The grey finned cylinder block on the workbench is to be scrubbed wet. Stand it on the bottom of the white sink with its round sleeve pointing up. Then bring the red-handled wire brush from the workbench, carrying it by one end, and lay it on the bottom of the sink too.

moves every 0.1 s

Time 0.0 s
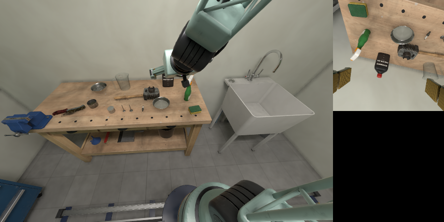C548 R506582386489563577402504483176e548442248

R500500500500500500460
R505501505499499499460
R512502512497497498460
R516504519495493494460
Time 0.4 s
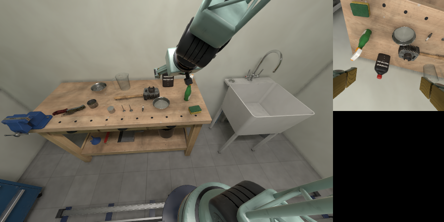C548 R510583389488566575402506479149e548442249

R517508522494489490460
R513512525495486487462
R509515526496483485500
R504515524497481483500
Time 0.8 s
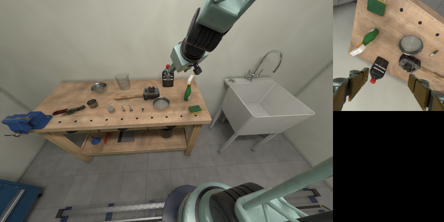C548 R514588399486574566413522456104e546443260

R500516522498480483500
R497517520499480483500
R495516518500480484500
R493514517501480485500
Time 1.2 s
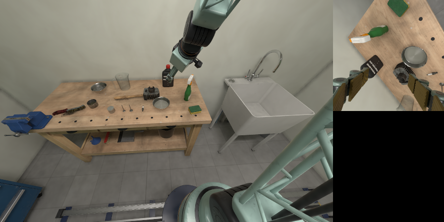C548 R512594408485579559439540432104e544445274

R492514517501480485500
R491514516501479486500
R489513515502478486500
R488513514502478486500
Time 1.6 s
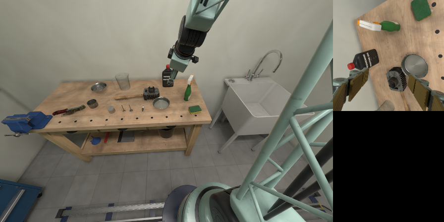C548 R508601415485582556474551418104e541448285

R487513515502478486500
R486513514503479487500
R485513513503479487500
R484512512503478487500
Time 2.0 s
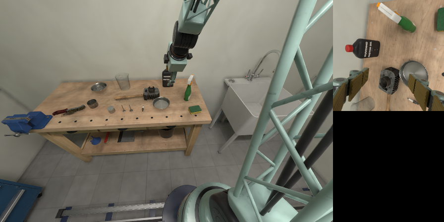C548 R503606421484583553513555417104e537451295

R484512512503478487500
R484512512504478487500
R484512512504478487500
R483512512504478487500
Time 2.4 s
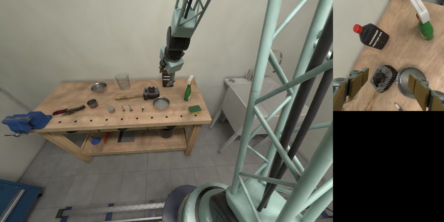C548 R496612426484584552550552431104e533454304

R483512511504478488500
R483512510504478488500
R483511511505478488500
R481511510505478488500
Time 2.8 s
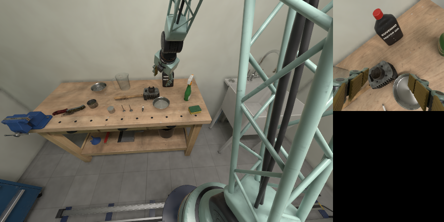C548 R489617431483584551579543456104e529458311

R481511509505478488500
R482511510505477488500
R481511510506478488500
R481512509506478488500
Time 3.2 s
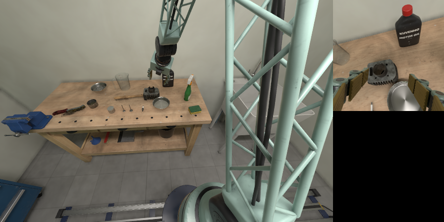C548 R481622435482584551595528488104e524462318

R480511509506478488500
R482510509506478489500
R482510508505479489500
R483509506505482491500
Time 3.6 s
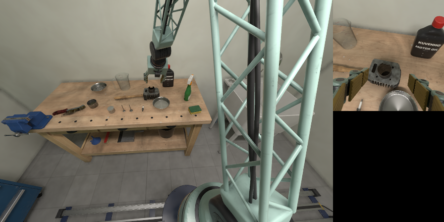C548 R474627439480584551597510521104e519466323

R486508505505485493500
R490506504504488494500
R492504503503491496500
R494503501502495498500
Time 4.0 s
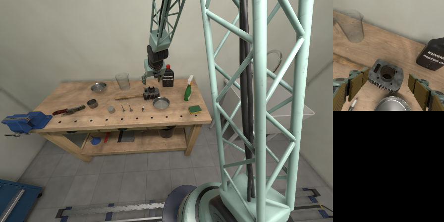C548 R470629441479583552593500537104e517469326

R498501500
R500500500500500500500
hold
hold
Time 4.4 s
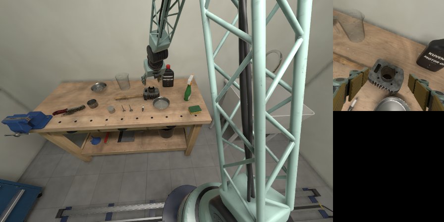C548 R469629441479583552593500538104e516469326

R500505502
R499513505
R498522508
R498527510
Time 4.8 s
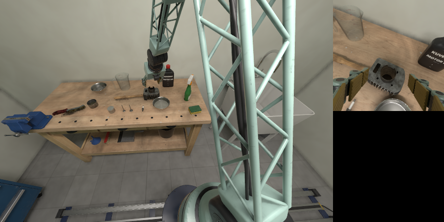C548 R469636443479583552593500538104e515472330

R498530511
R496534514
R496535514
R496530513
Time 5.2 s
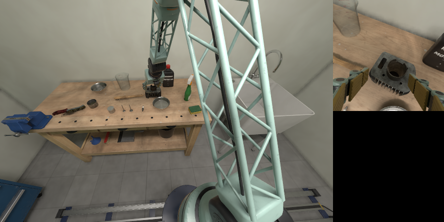C548 R467650449479583551593500538104e511481342

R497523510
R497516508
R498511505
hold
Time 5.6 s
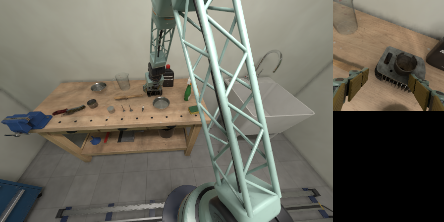C548 R466656452479583552593500538104e508487348

R500501500
hold
hold
R500491501
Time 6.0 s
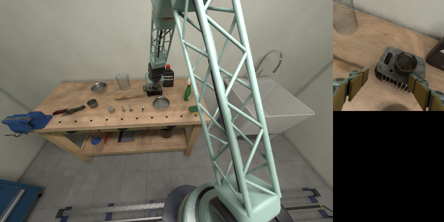C548 R466656452479583552593500538104e508487348

R501481503
R502471506
R503470508
R504480510500500499500
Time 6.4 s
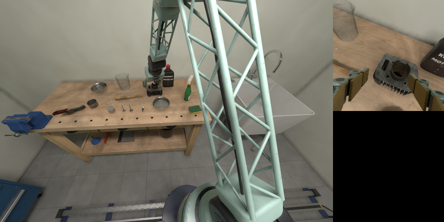C548 R467645454479583552593500538104e511482343

R505489511
R505497511
R505498510
R504499511500500500500
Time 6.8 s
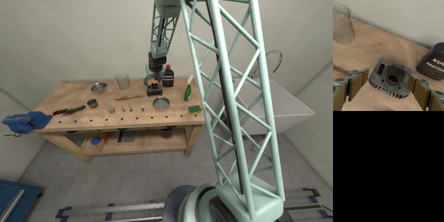C548 R469643459480583552593499537104e512482344

R505501511
R507505513500500500500
R508508516501500500500
R506511513
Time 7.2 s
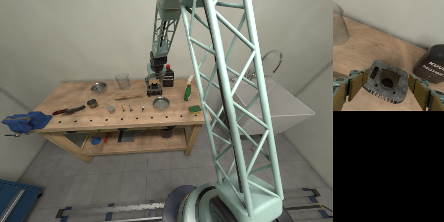C548 R471646464481583552593498537104e513485347

R503510506
R502508502501500500500
R502508502
R501508501
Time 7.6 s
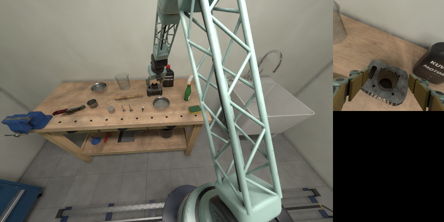C548 R472650466481583553593497537104e513488350

R501508501
R501508501
R500507501
R500507501500500501500
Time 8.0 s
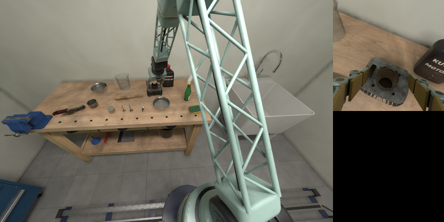C548 R472653466481583553593498537104e512490352

R501507501
R501507501500499502500
R500505500
R500504500
